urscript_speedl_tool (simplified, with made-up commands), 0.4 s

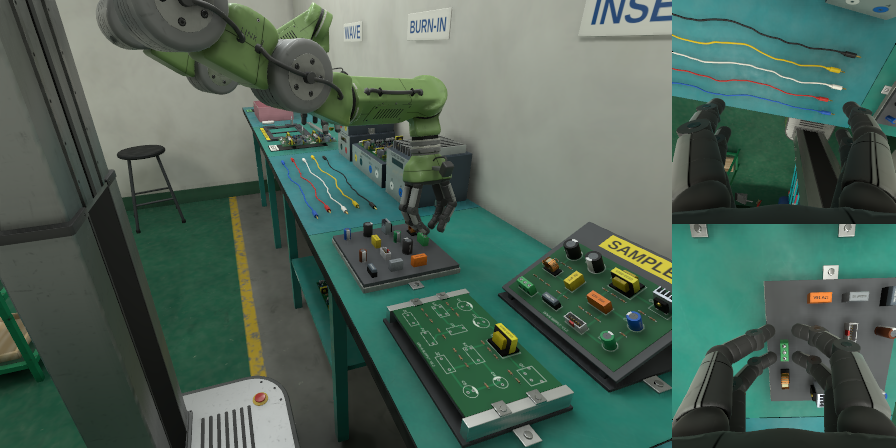R 185 355 699, 7 97 -23, -96 -1 -29, 18, tips 18 -17 147, 18 16 147, -18 17 146, -18 -17 147. L -52 212 1074, -1 100 0, 46 0 -89, 126, tips 18 74 147, 18 -74 147, -18 -74 147, -18 74 147. Base. Camera 1227, -1 44 90, 100 3 0

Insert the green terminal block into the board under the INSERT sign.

right: speedl(in_tool([-0.001, 0.000, 0.010, 0.01, 0.00, -0.01]), a=5)
right: rq_move(219)
right: set_thumb([0.000, 0.000, 0.000])
right: set_index([0.000, 0.000, 0.000])
right: set_middle([0.000, 0.000, 0.000])
right: set_ring([0.000, 0.000, 0.000])
left: speedl(in_tool([0.000, 0.000, 0.000, 0.00, 0.00, 0.00]), a=5)
left: rq_move(0)
left: set_thumb([0.000, 0.000, 0.000])
left: set_index([0.000, 0.000, 0.000])
left: set_middle([0.000, 0.000, 0.000])
left: set_ring([0.000, 0.000, 0.000])
set_base([0.000, 0.000, 0.000])
